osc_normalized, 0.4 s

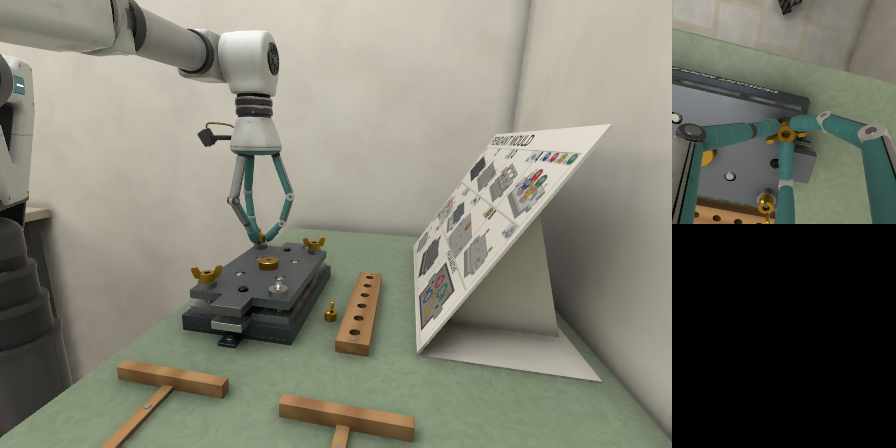R 505 -298 898, 1 0 -100, 77 64 0, 13, tips 0 -11 198, 12 5 199, -10 9 199. Base. Camera 414 -879 1066, 37 90 -24, 93 -38 2

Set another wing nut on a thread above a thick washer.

[-0.005, 0.004, -0.002, -0.001, -0.001, -0.906, 1.00, 0.000, -0.001, 0.001, -0.008, 0.017, -0.001, -0.006, -0.010, -0.001, 0.000, 0.000, 0.000]
